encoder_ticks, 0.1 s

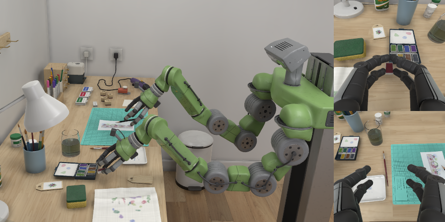R joints -10 22 88 32 37 -125 140, 670 -124 150, 67 0 -74, 0 -100 0, 78, tips 18 -47 147, 18 47 147, -18 47 147, -18 -47 146. L joints -4 30 47 59 145 106 -121, 764 158 65, 75 -2 -66, -3 -100 0, 0, tips 18 9 144, 18 -5 143, -18 -15 146, -18 16 147. Torso joints 347. Camera 630 1473 811, -7 -93 -37, -100 5 5
1934,2302,3048,2413,2467,628,3639,78,18,-47,147,18,47,147,-18,47,147,-18,-47,146,2003,2391,2584,2721,3697,3249,666,0,18,9,144,18,-5,143,-18,-15,146,-18,16,147,347

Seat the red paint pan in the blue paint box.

1934,2302,3049,2412,2468,626,3639,79,18,-47,147,18,47,147,-18,47,147,-18,-48,146,1999,2608,2490,2513,3684,3288,643,0,18,7,144,18,-4,143,-18,-4,142,-18,4,143,347
